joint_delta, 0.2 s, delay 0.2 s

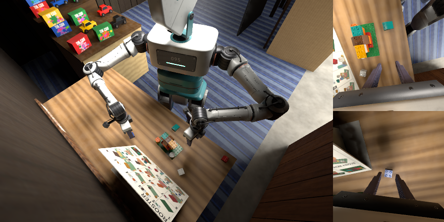R joints 71 44 -82 103 75 -87 101, 448 -198 56, 0 0 -100, -67 -74 0, 51. L joints 84 48 -91 117 84 -87 -48, 395 184 111, 0 0 -100, -88 47 0, 52. Torso joints 385. Base. Camera 749 195 938, -50 -22 -84, -34 94 -4

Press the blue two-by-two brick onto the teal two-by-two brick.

R502500501499503498497500 L472569476532464532468500 B500500500
